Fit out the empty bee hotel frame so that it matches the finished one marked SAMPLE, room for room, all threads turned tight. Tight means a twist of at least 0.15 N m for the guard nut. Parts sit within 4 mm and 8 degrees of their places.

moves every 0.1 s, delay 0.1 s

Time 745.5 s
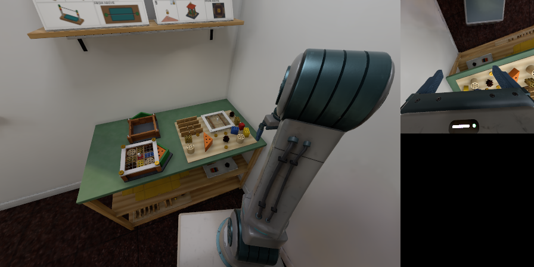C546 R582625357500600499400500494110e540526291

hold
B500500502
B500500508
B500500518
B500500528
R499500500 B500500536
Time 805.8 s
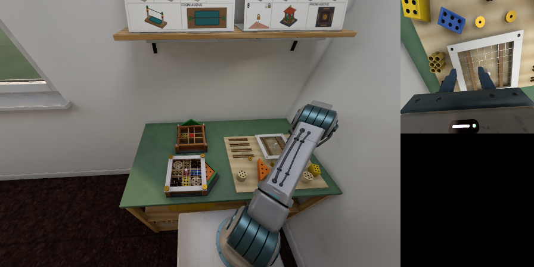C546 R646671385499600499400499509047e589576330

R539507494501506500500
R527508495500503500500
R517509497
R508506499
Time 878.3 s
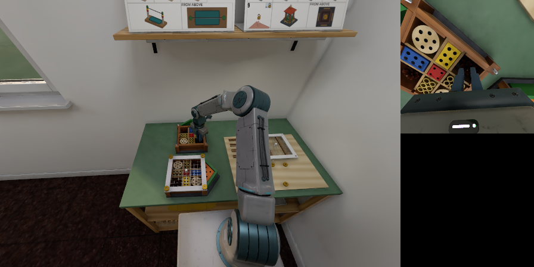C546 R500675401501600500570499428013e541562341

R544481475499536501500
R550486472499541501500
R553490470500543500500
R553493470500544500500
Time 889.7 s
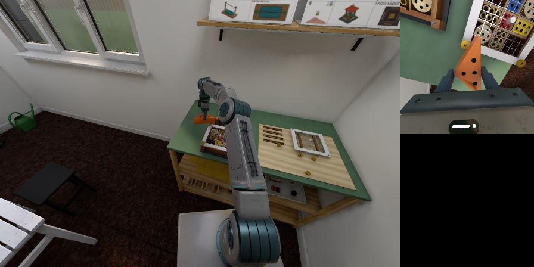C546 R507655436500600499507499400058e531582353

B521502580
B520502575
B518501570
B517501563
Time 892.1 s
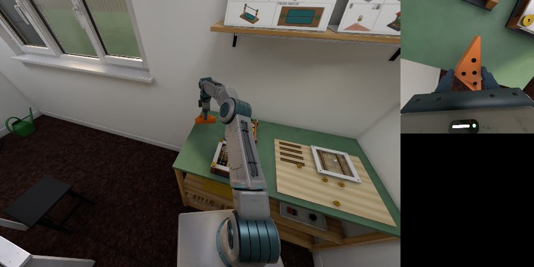C546 R508655436501600499506499400058e535582354

B525498424
B523498430
B521498438
B519498448
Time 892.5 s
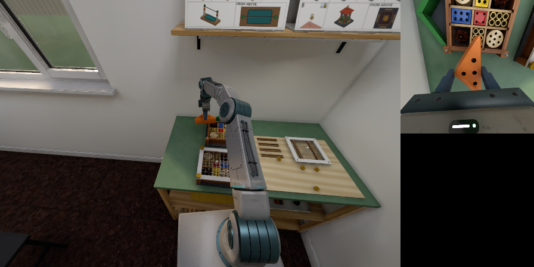C546 R508655436501600499506499400058e534582354

R499499499 B516499458
B512499468
R498499499 B508499478
B504499488
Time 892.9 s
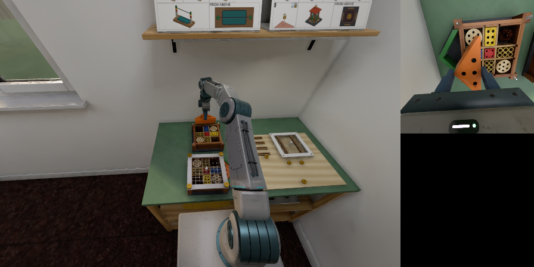C546 R508655436500600499506499400058e531582352

R498499499
R499499499
hold
hold
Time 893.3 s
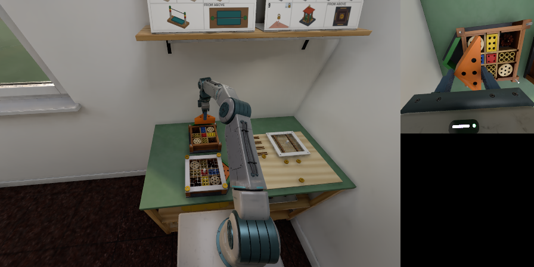C546 R508655436501600499506499400058e531582353

R498505507501500500500 B500500500
R495510514502499500500
R493515519502499501500
R493515519502499501500
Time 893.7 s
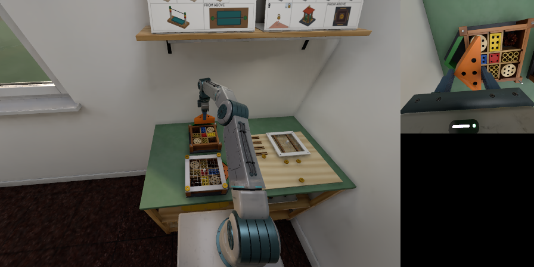C546 R506658440500600501507501400058e527590355

R495515515
R497514510502500500500
R499508505
hold
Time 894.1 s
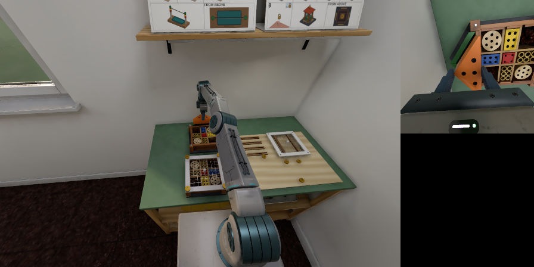C546 R504664445500600503508503400058e523601357

hold
hold
R499505500
R498510501500499500500
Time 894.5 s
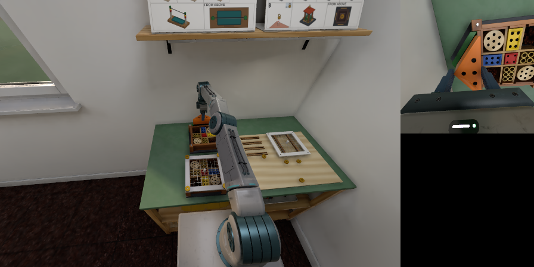C546 R504665446500600504508504400058e523602357

R499513501
R500512500
R501512500
R500515500
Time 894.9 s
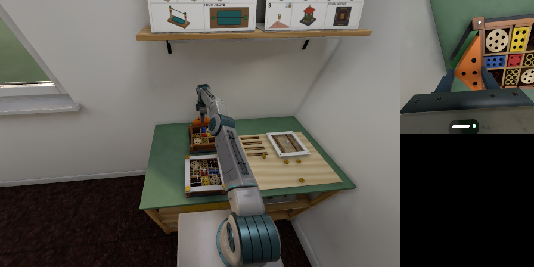C546 R504669446500600504509504400058e522605358

R500518500
R500516500
R501509499
R500503500
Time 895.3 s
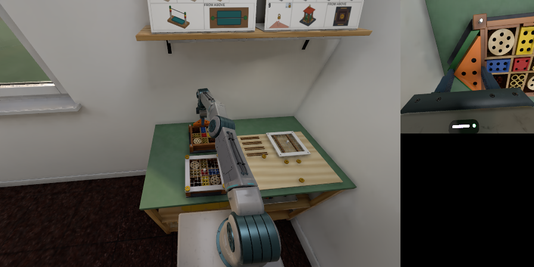C546 R504676446500600503509504400058e522608358

hold
hold
R500499500500500500511
hold
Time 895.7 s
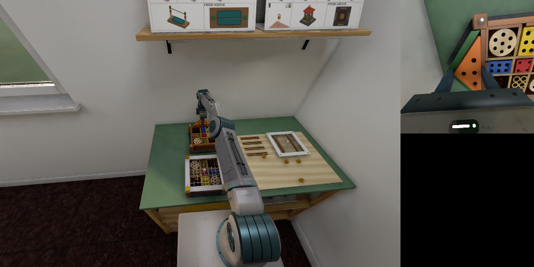C546 R504677446500600504509504400058e522609358

hold
hold
R501499499
R505494498
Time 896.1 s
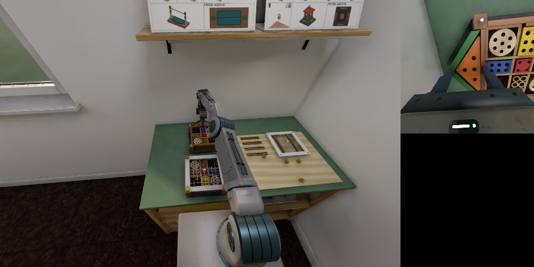C546 R504677446500600504509504400069e522608358

R513488497500501500500
R528488492500502500500
R542490488500502499500
R552492485500503499500
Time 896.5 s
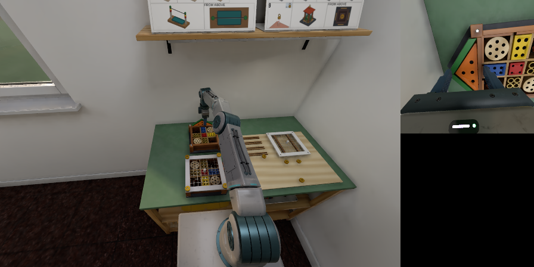C546 R513673444500600504507504400069e533594356

R556494484499503499500
R558496484499503499500
R559497484499503499500
R559498484499503499500
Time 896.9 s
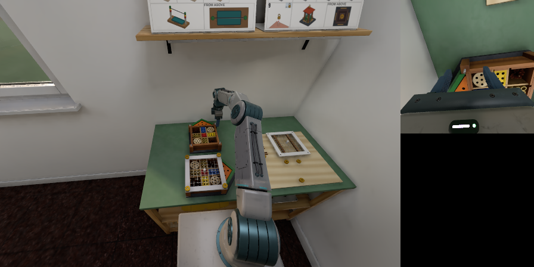C546 R536671437502600503502503400069e548583351

R559498484500503499500
R559498484500503499500
R559499483499503500500e533494487
R558500484499503500500e532497487
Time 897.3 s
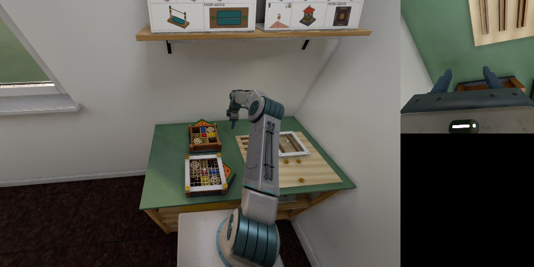C546 R562670430503600503498503400069e562578346

R559501484499503499500e529498487
R559500484499503498500e527500487
R559501483499503499500
R558502484500504499500
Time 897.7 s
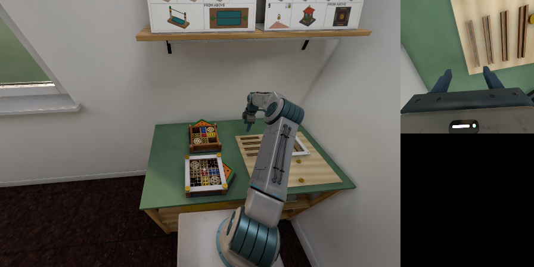C546 R587671422504600501494501400069e575578340

R558502484500504499500
R558502484499503499500
R559503484499503499500
R559504484500503499500
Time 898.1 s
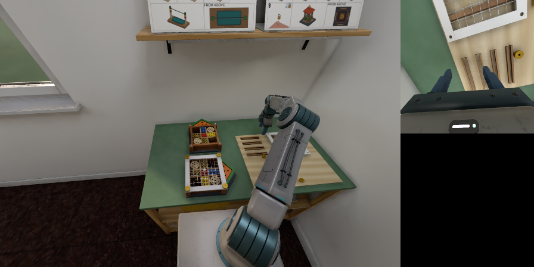C546 R609671416505600500489501401069e583580337

R558504484500503499500
R557506484499503499500
R554508485499503499500
R545509487500502499500
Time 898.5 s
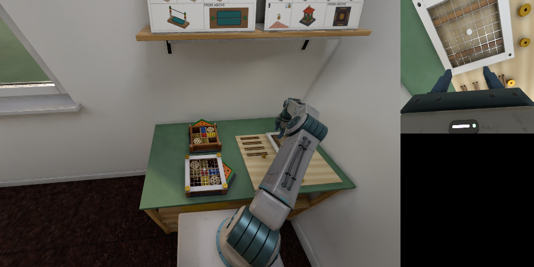C546 R637674408506600499484500401069e594593334

R536509489500501499500
R525510493
R515511496
R507507499
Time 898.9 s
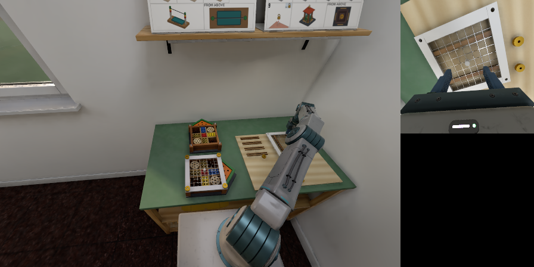C546 R650678404506600498483500401069e597604334

hold
hold
hold
R498505500500501500460
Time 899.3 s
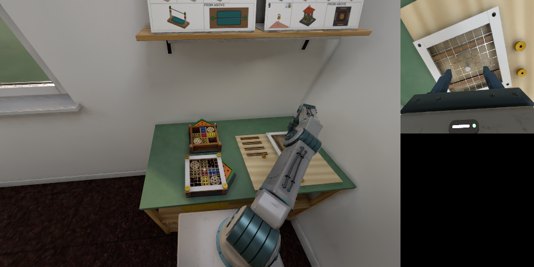C546 R651679404507600499483500401069e597605334

R498511500500500500460
R498515500500500500479
R499515500
R499514500
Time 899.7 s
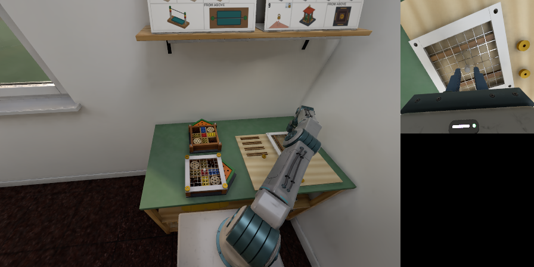C546 R651684404507600498482500402028e597607334

R500511500
hold
hold
R500500500
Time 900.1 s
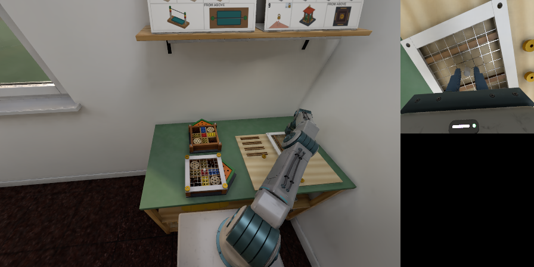C546 R651688404507600498482500402028e597609335

hold
R500501500500500500479
hold
hold
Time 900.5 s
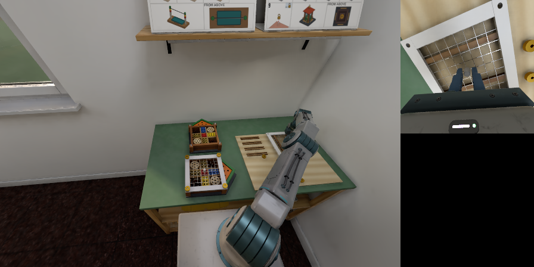C546 R651688404507600499482500402013e597610335

hold
R500498499
R499489500
R495480500
R477477502
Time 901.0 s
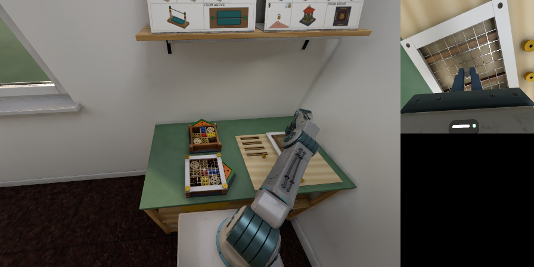C546 R650685404507600498482500402013e597605334

R458479503
R444481504
R438484504
R437487505e478462499
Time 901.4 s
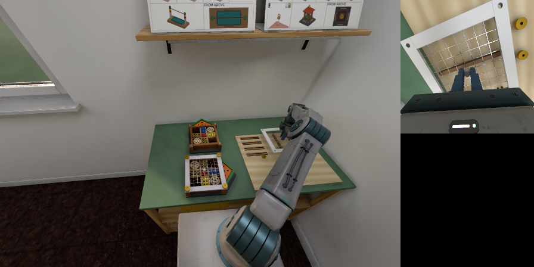C546 R632677405507600499482500402013e590583332

R437488505e477469501
R436489504e474472502
R436489504e472475503
R436490504e472478504
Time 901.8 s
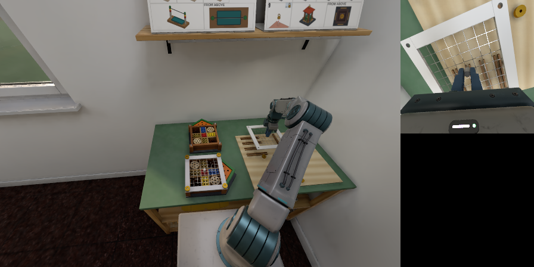C546 R605672407507600499482500402013e579570333

R437490505e471482505
R437491505e471485505
R437492504
R437492504
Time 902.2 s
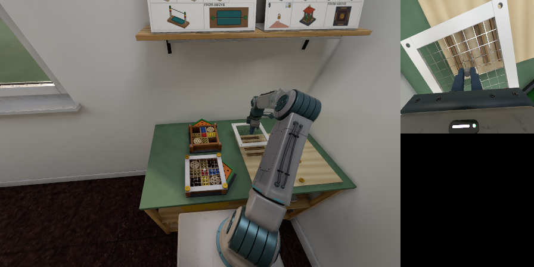C546 R578668410507600499482500402013e567563335

R437493504
R436494504
R436494505
R436494504
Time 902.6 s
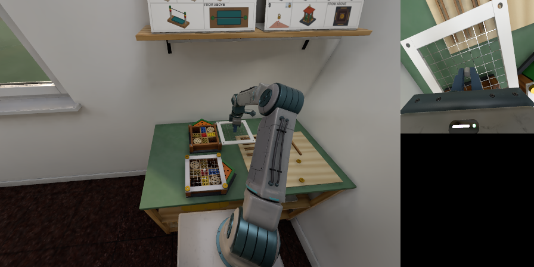C546 R550665412507600499482500402013e553560338

R437496504
R438497504
R441499504
R448501504
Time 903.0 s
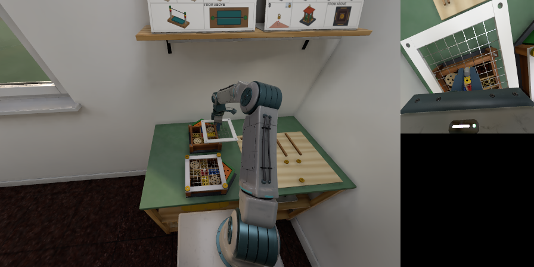C546 R524664414507600499482500402013e539562341

R458504503
R471507502
R483508501
R493506501
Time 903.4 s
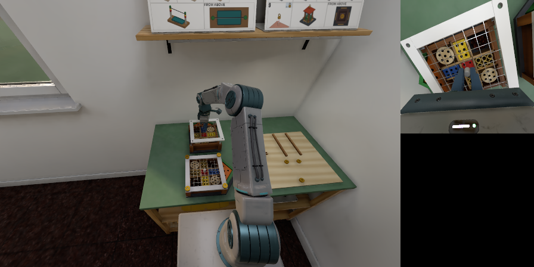C546 R508665415507600499482500402013e533565343

R498502500
hold
hold
R501505500
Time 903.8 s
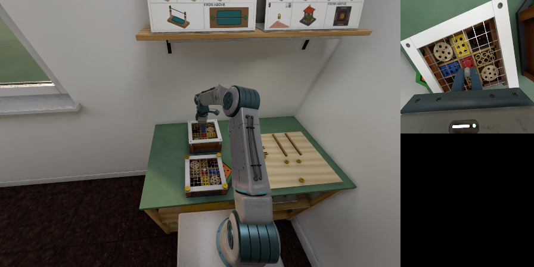C546 R506667415507600499482500402013e531566344

R502510500
R502512499
R501510499
R500511500
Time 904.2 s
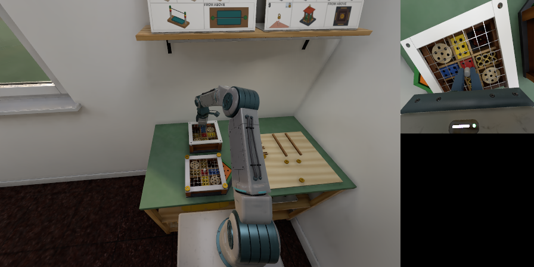C546 R507671415507600499482500402013e531568345

R500512501
R500508500
hold
hold
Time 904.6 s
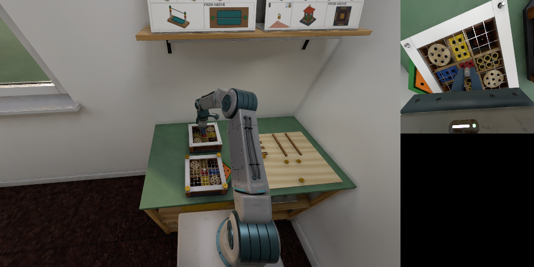C546 R507675415507600499482500402013e531569346

hold
R501500501500500500525
hold
hold
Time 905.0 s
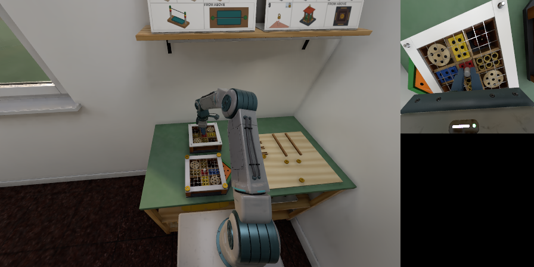C546 R507675415507600499482500402027e531569346

hold
R500498499
R500490499
R503482499500501500500
